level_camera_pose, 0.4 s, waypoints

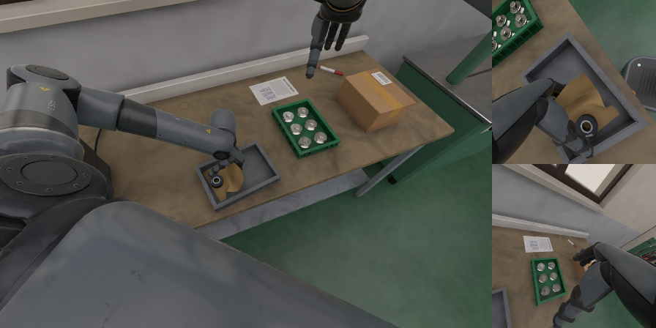R 159 279 445, 0 100 0, 41 0 91, 96, tips 17 -13 122, 29 106 123, 6 107 125, -18 107 121. L -78 658 358, -51 82 -27, -72 -57 -39, 90, tips 17 6 124, 28 -100 125, 6 -100 125, -17 -100 121. Camera 1545, 0 86 51, 100 0 0
R540570361500600500541500591096t500500500i500500500m500500500r500500500 L480664340449582473428443461090t500500500i500500500m500500500r500500500

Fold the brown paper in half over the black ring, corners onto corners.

L489657344448581473429442461089
